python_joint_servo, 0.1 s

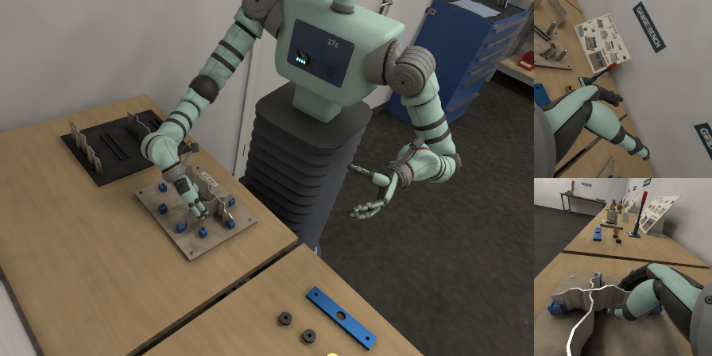R joints 37 13 -21 61 -134 87 128, 470 -34 50, -44 34 -83, 60 80 1, 29, tips 13 18 105, 18 60 105, 4 60 105. L joints -15 38 16 138 59 -47 125, 402 303 323, 64 -76 8, -72 -57 39, 81, tips 13 10 103, 18 -89 104, 3 -89 105. Torso joints 374. Base. Camera 1024 418 854, -66 -34 -68, -58 80 17
right.servo_j([0.649, 0.224, -0.368, 1.068, -2.337, 1.515, 2.227])
right.gripper.move(0.029)
right.move_thumb(0.013, 0.018, 0.105)
right.move_index(0.018, 0.060, 0.105)
right.move_middle(0.004, 0.060, 0.105)
left.servo_j([-0.257, 0.662, 0.283, 2.404, 1.036, -0.813, 2.183])
left.gripper.move(0.081)
left.move_thumb(0.013, 0.010, 0.103)
left.move_index(0.018, -0.089, 0.104)
left.move_middle(0.003, -0.089, 0.105)
torso.move(0.374)
base.move(0.000, 0.000, 0.000)

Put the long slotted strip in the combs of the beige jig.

right.gripper.move(0.032)
right.move_thumb(0.013, 0.017, 0.105)
right.move_index(0.018, 0.061, 0.105)
right.move_middle(0.003, 0.062, 0.105)
